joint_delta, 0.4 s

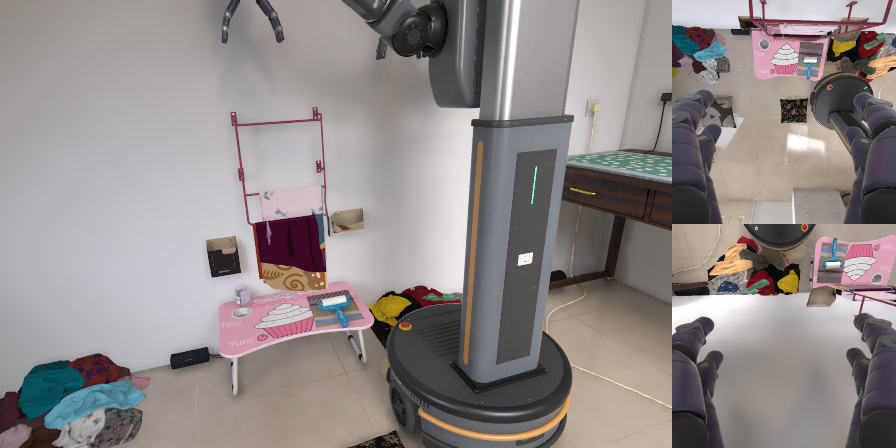R joints 125 27 -92 102 123 -97 -14, 534 16 1246, 0 0 -100, 0 100 0, 151, tips 22 -87 176, 22 87 176, -22 87 176, -22 -87 176. L joints 25 125 -18 84 -59 103 -105, 421 595 1298, 0 0 -100, 0 -100 0, 151, tips 22 88 176, 22 -88 176, -22 -88 176, -22 88 176. Torso joints 650. Camera -939 736 1102, 91 -26 -32, -29 -96 -5

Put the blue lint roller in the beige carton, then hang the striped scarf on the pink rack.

R501498501496501498499500 L496501504496501502499500 T489
